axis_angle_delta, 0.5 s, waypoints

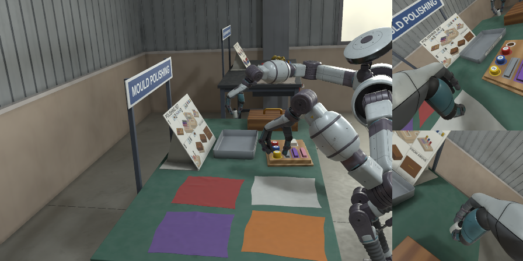R 876 -61 94, 0 -1 -100, 94 34 -1, 17, tips 21 40 153, 30 80 155, 6 75 155. L 463 599 137, 0 -1 -100, -98 17 0, 42, tips 21 -26 153, 30 -89 155, 5 -89 154. Base. Camera 111 2077 733, 41 -85 -31, -91 -42 -6

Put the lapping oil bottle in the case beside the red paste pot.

right position: -4.7 4.5 5.3; rotation: -0.14 0.99 0.06 0.1; gripper: 0.2; thumb: 0.1 0.8 -0.2; index: 0.0 -0.4 -0.1; middle: 0.0 -0.2 -0.1
left position: 0.0 0.0 0.0; gripper: 4.2; thumb: 0.0 0.0 0.0; index: 0.0 -0.1 0.0; middle: 0.0 0.1 0.0
base: 0.0 0.0 0.0
